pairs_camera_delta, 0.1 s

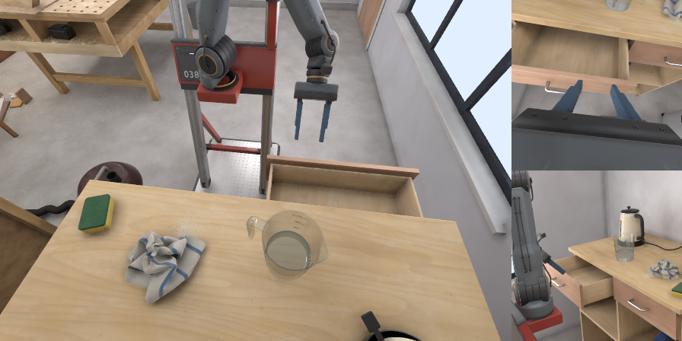R 175 -109 761, -8 97 24, -99 -11 10, 69. Camera 1480, -2 -58 -81

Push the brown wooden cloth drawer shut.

position x=+27 y=+17 z=+25 rotation rx=+0.6 ry=-0.2 rz=-0.9
